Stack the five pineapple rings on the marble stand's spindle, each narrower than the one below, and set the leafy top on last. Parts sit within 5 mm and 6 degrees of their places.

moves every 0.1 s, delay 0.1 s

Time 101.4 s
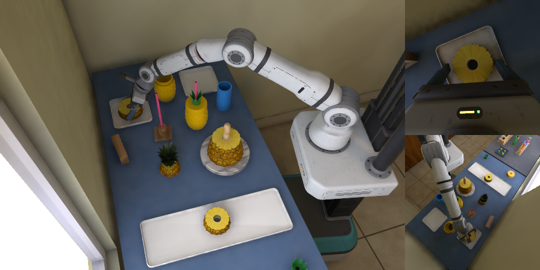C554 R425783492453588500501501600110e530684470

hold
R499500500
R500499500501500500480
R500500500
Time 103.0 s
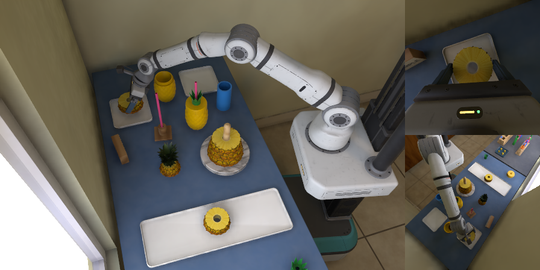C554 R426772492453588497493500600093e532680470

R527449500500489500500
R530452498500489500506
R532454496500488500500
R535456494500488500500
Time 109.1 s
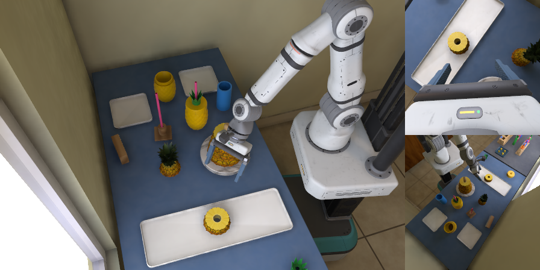C554 R517756396469585457418500557106e589630437

R500535453497498501500
R499537458497498502500
R498533468
R497526479499499501500
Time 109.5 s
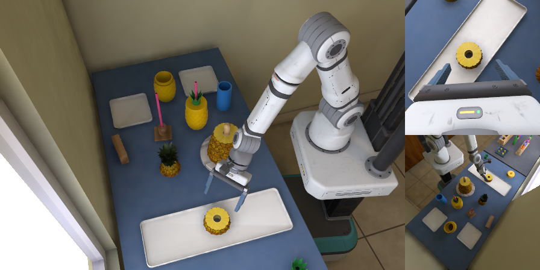C554 R517771377469583454417500555106e574638424

R498515490499500501500
hold
hold
hold
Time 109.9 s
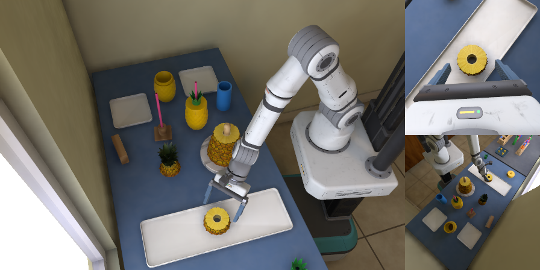C554 R516776373468582453417500555106e568643418

R499507497
R497514493
R495517491
R494515491
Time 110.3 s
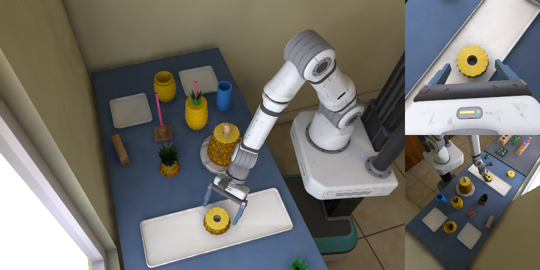C554 R515780371468582453417500555106e566645416

R495511491
R495507491
R497504495
R499501499
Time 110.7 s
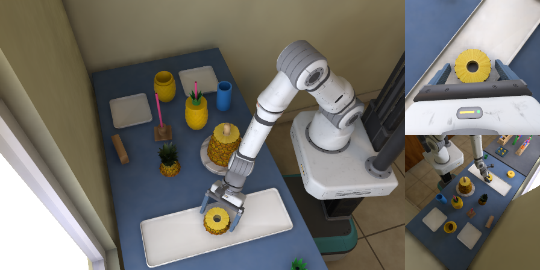C554 R513784367468582453417500555106e562649412

hold
R500500500500499500473
R500500500
hold
hold
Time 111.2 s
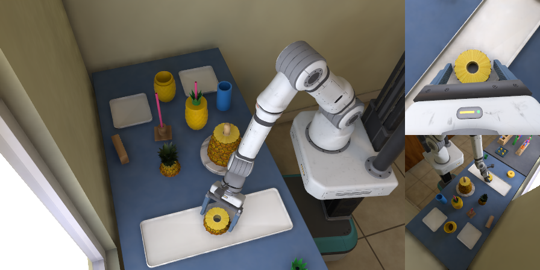C554 R513784367469582453416500555094e561650412

hold
hold
R500497500
R501488503
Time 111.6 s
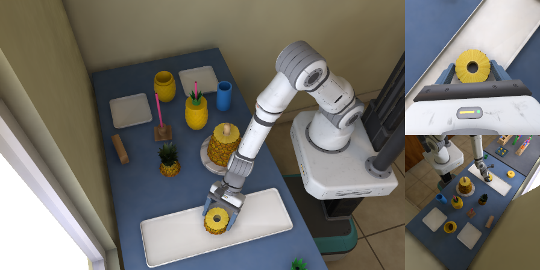C554 R513784367469582453416499555083e561650412

R501477508499501500494
R503465518
R504459527500501500500
R505456534
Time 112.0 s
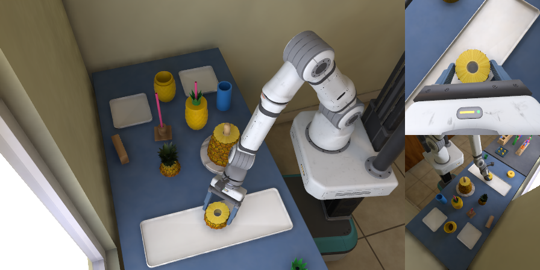C554 R513776371468582452417500555083e567644418

R505457536500501500500
R505459538500502500500
R505460539
R505461540501501499500
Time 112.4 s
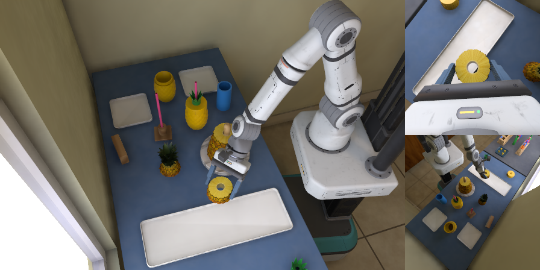C554 R516758386467582453418500557082e583633431

R505462541501501499500
R505465543500502500500
R506467545500502500500
R506470547
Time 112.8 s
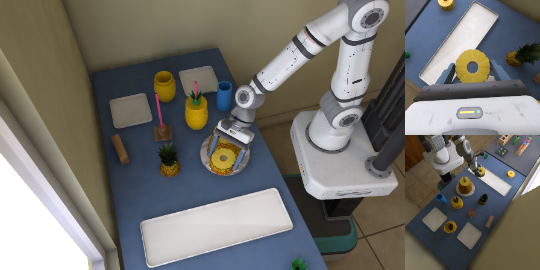C554 R518742403467582454419500558082e601627441

R506474549501501500500
R506482551
R505490551500501500500
R504501541500501500500
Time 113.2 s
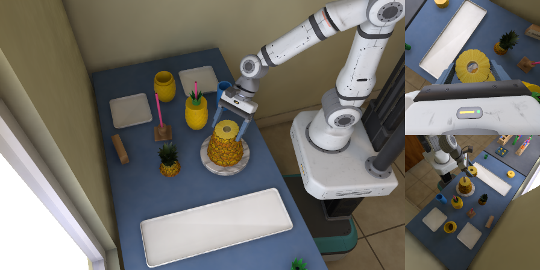C554 R521731423466582455420500560082e614626444

R502508528
R501508513
hold
hold
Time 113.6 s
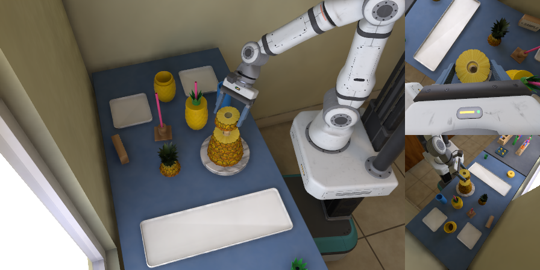C554 R522733436465582455420500561082e612626445

hold
R500504500
R501511500
R501517500
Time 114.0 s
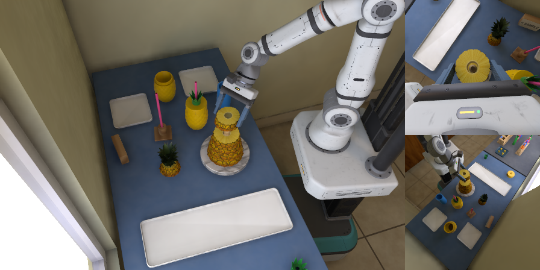C554 R522734436465582455420500561082e612626445

R500519500
R500521500
R500524500
R500523500
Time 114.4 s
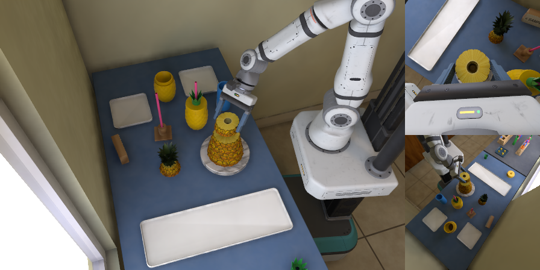C554 R522742436466582455420500561082e605627447

R500518500
R501511500
hold
hold
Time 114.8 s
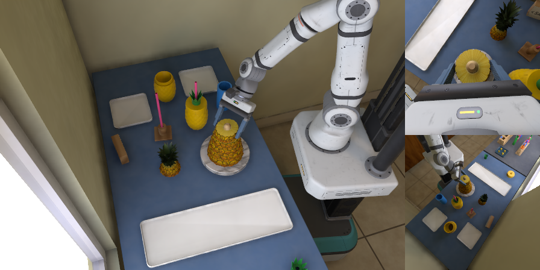C554 R523750436466582455420500560082e598628449

hold
R500501500
R500503500500500500520
hold
hold
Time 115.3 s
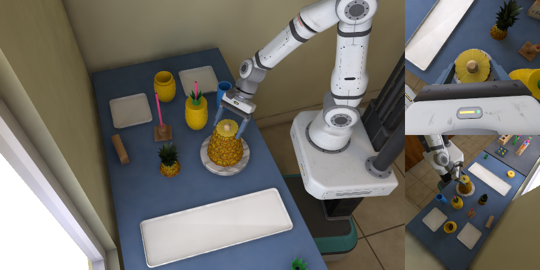C554 R523750436465582455420500561082e597628449

hold
hold
hold
R500498501
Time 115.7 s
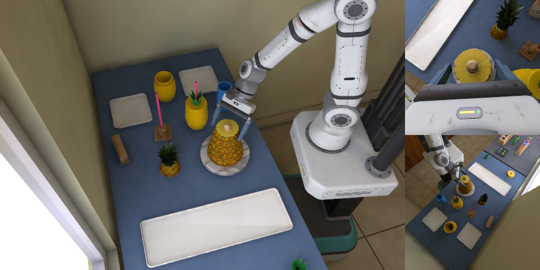C554 R523751436466582455420500561102e597628449

R505490507
R508480513
R501470514
R487465511500500500493
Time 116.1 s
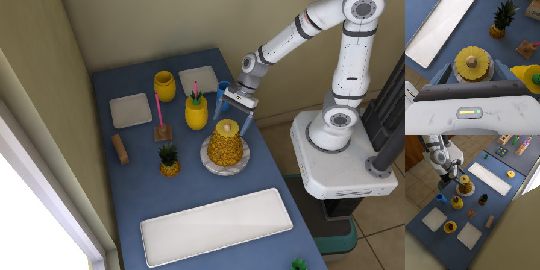C554 R525745439465582455420500561102e602627449

R468470504
R455479498500500499500
R448495493499503494500
R449509490499506490500
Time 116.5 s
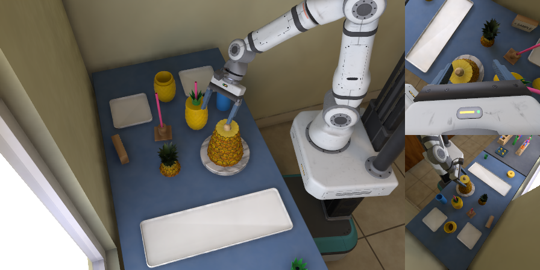C554 R510734440466583455421501561095e602627448

R453523488498508491500
R457533488498508494500
R464541489498506499500
R469545489497504505500
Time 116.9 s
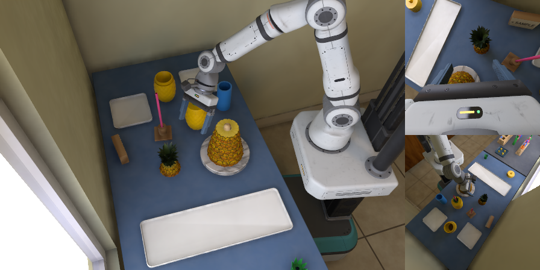C554 R491745436472585456428512569095e580634450

R475547489496503511500
R480547490496502515500
R486539493497501514500
R491528496498501511500
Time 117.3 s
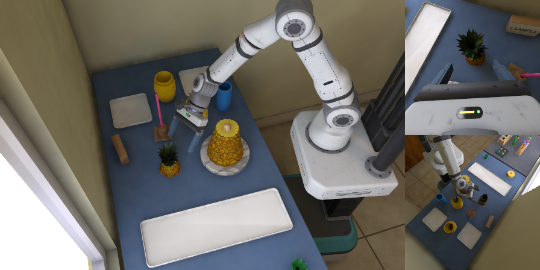C554 R480764431458578453429505570095e562643452

R496514499499501507500
R500505500
R501500501500500501500
hold
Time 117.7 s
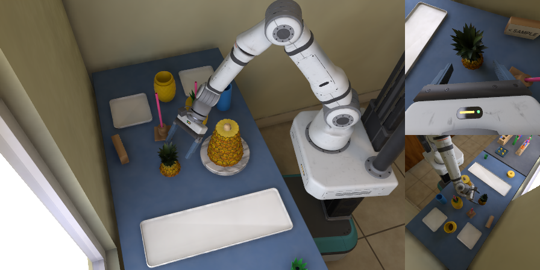C554 R479769430452573452429500571095e556648452

hold
R494503492
R487507485
R484507482
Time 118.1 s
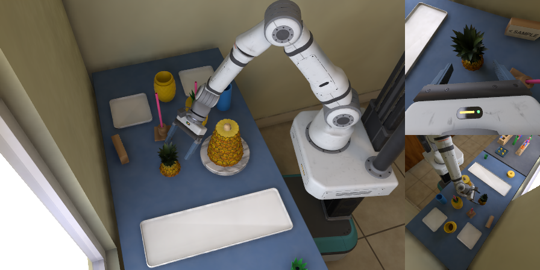C554 R477770429452573452429500571095e555648452

R485504484
R488502486
R490502489
R494501494
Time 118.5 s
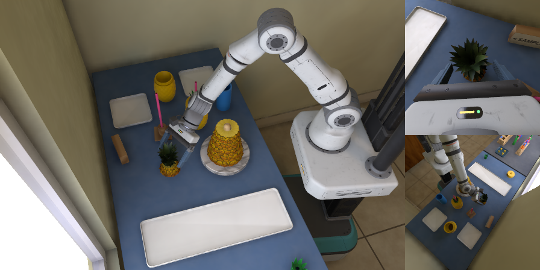C554 R471772422452573452429500571095e551652448

hold
hold
R500499500500500500460
R500499500500500500460
R500499500500500500460
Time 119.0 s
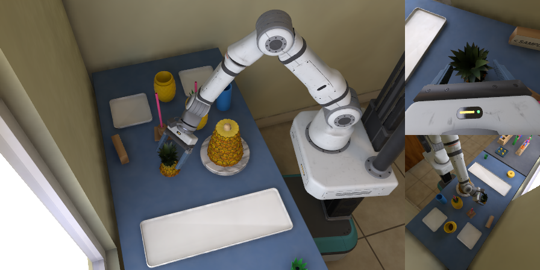C554 R470772421452573452429500571095e550652447

R500500500500500500460
R500500500500500500461
hold
hold
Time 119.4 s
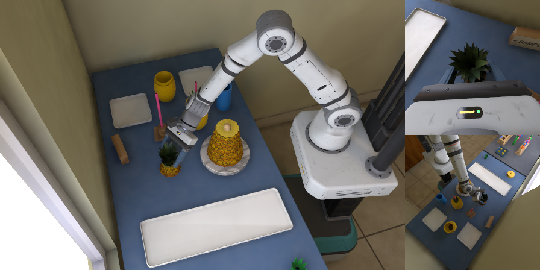C554 R470772421452573452429500571067e550652447

hold
hold
hold
R501498500500500500495
R502487501
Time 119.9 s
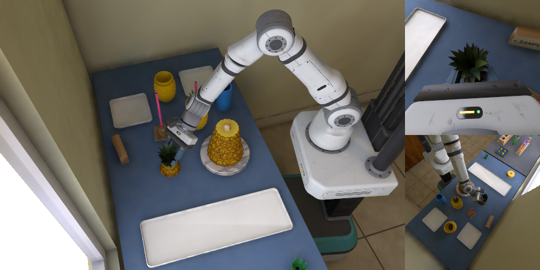C554 R470772421452573452429500571049e550652447

R505473501
R512459502
R520452504
R525449506499501500500
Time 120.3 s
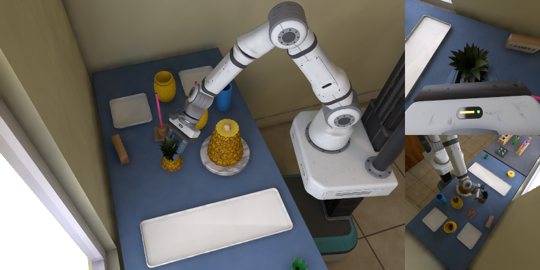C554 R473760422452573452429500571049e557646447

R529449507499502500500
R532452508500502500500
R534454509500502500500
R537456510500502500500
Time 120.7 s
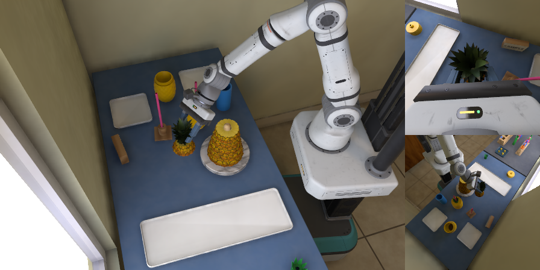C554 R486739425450573453431500573049e579634447

R539459511500503500500
R542463513500503500500
R545467515500503499500
R548474516500502499500
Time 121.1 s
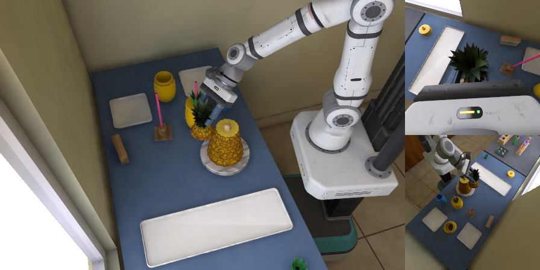C554 R503723430448573455434500576049e605627446

R548482516500502500500
R537497512500502500500
R524510508500502499500
R510511504
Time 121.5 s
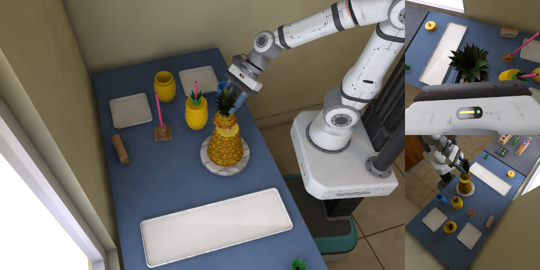C554 R520718435447573457437500578049e627627442

hold
hold
R500500500
R500501500
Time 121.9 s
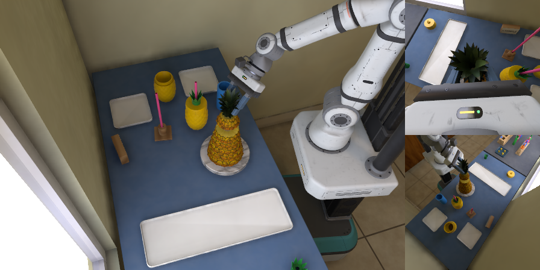C554 R522720436447573457438500578049e628627441

R500507500
R500514500
R500516501
R500515501
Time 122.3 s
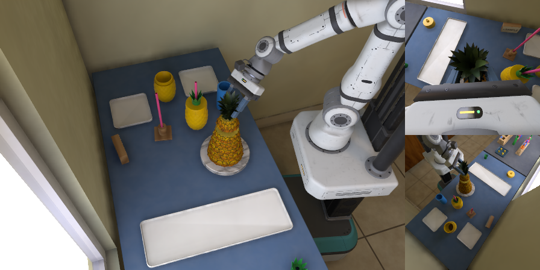C554 R522724436447573457437501578049e626626442

R500513500
R500512500
R500508500
hold
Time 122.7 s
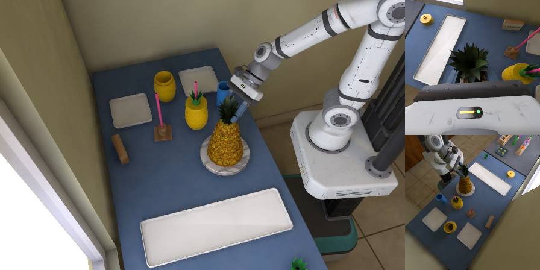C554 R522730436447573457437501578049e621626443

hold
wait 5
R500500500500500500520
hold
hold
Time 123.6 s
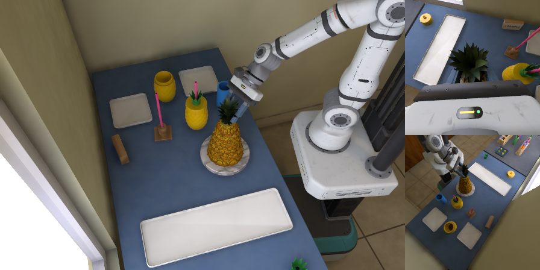C554 R522730436447573457438500578049e620626443

hold
hold
hold
hold
R507497505
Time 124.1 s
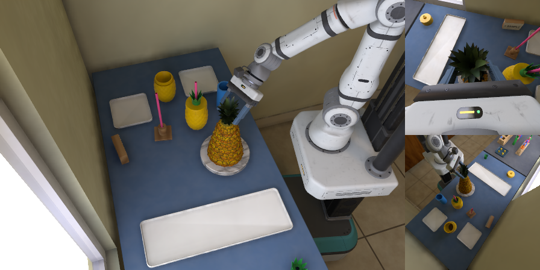C554 R522730436447573457438500578069e620626443

R515493512
R521490517
R522489518500500500540
R520482516500500500540
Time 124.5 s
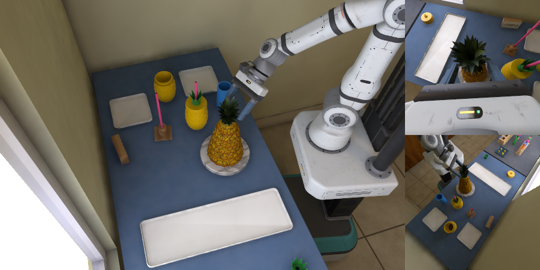C554 R527727440447573457438500578069e626626441

R516472513500500500540
R511461509501500500537
R507456505
R504461503
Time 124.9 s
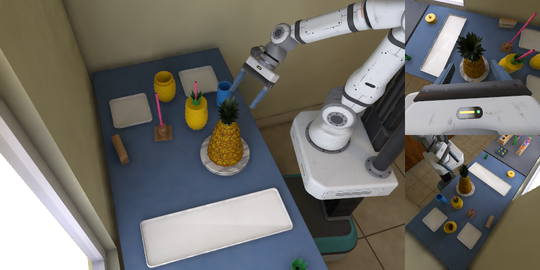C554 R534716446446573457438500578091e637629434

R502471501
R500484501
R499494500
R499499500
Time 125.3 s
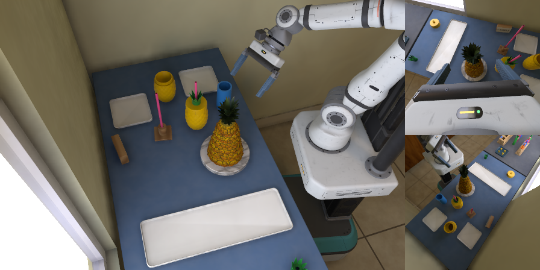C554 R535703447447573458438500578110e644631430

hold
hold
hold
hold
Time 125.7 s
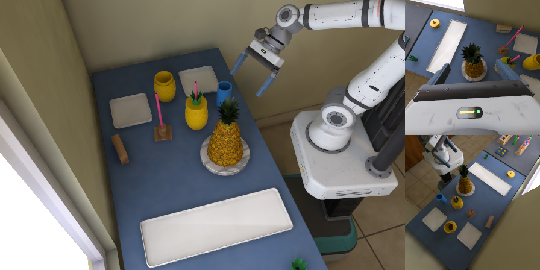C554 R535703447447573458438500578110e643630430

hold
hold
hold
hold
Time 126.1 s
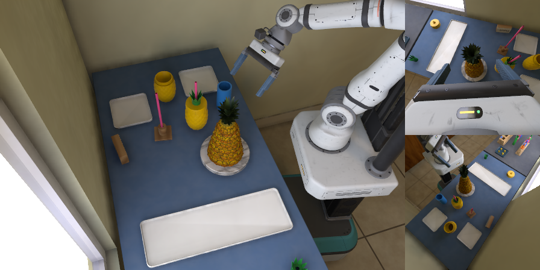C554 R535703447447573458438500578110e643630430

hold
hold
hold
hold
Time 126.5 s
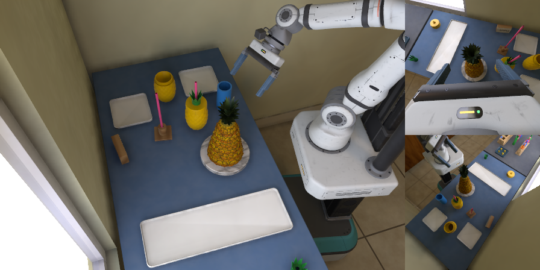C554 R535703447447573458438500578110e643630430

done
